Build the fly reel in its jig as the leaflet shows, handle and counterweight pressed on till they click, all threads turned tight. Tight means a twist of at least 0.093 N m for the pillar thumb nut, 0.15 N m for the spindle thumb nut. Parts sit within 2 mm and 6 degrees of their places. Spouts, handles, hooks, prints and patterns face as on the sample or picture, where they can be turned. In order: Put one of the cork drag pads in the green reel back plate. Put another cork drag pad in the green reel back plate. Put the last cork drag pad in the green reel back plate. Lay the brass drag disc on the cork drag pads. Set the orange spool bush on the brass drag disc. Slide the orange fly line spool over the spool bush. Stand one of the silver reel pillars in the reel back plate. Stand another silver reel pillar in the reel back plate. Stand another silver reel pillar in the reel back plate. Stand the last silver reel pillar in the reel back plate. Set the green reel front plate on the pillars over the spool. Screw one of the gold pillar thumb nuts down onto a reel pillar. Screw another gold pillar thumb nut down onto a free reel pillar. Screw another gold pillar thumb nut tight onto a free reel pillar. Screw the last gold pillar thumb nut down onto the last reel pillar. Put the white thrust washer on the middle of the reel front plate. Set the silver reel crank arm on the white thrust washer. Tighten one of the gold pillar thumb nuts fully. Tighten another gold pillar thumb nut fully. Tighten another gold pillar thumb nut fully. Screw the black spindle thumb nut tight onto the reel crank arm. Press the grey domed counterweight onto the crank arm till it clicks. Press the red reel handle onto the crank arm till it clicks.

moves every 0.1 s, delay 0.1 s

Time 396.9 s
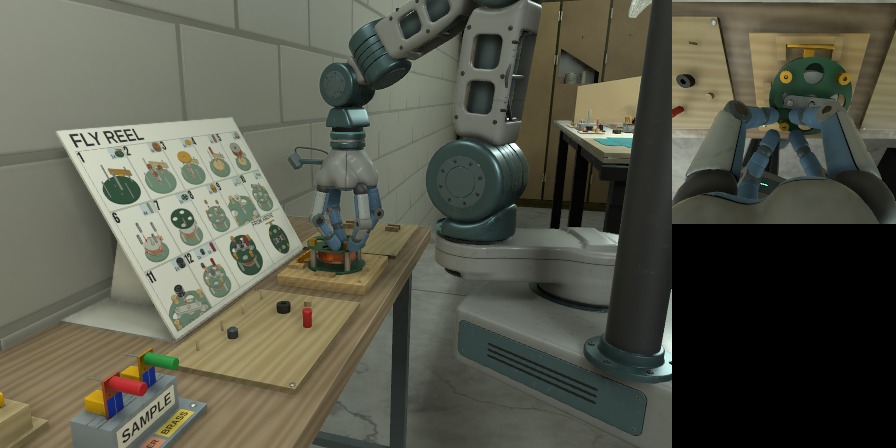C515 R505562462500600500590500544030t500475658i524500657m500524657r478500657e556464421

R500488500t500518491i474500486m500474486r525500486
R500489500t500497501i504500502m500504502r495500502
R500491500500498500500t500492505i511500506m500510506r488500506
R500494500500488499500t500492505i511500506m500510505
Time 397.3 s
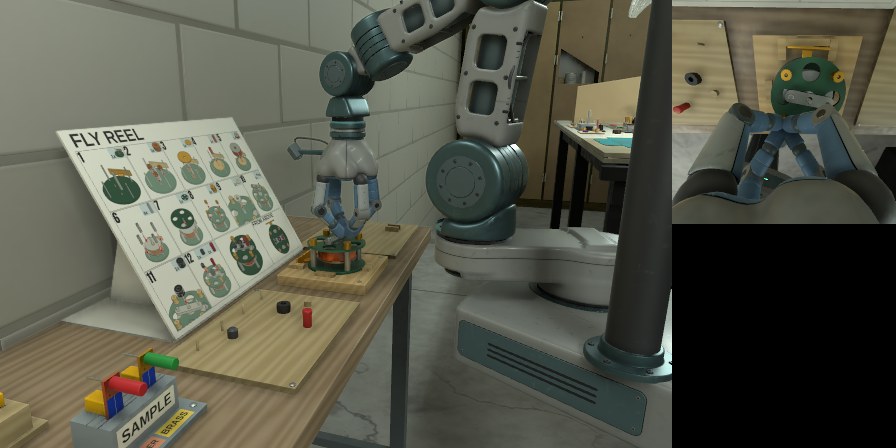C515 R505557461500600500590500544011t500484654i513500653m500514654r488500653e557464420

R500498500500475499500
R500500501500461500500
R500500500500450500500r499500500
R500500500500446500500
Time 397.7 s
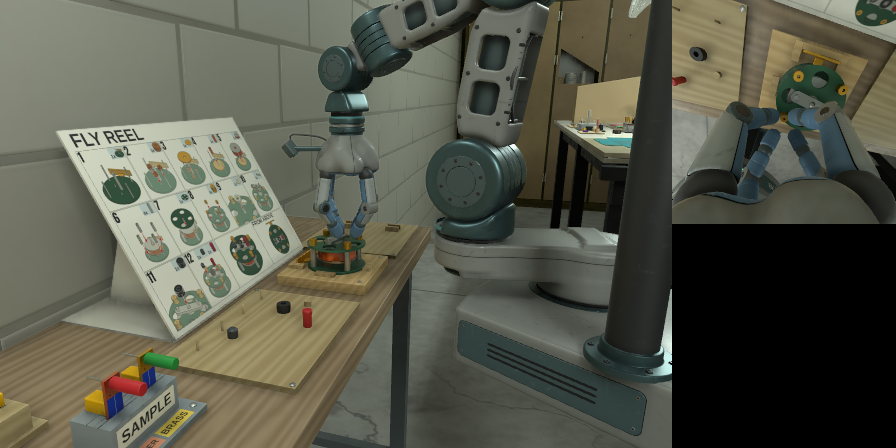C515 R505556462500600500563500578024t500478658i521500657m500522657r479500658e560464422

R500501500499445500500
R500500500499445500500
R501500500500445500500
R501500500500445500500
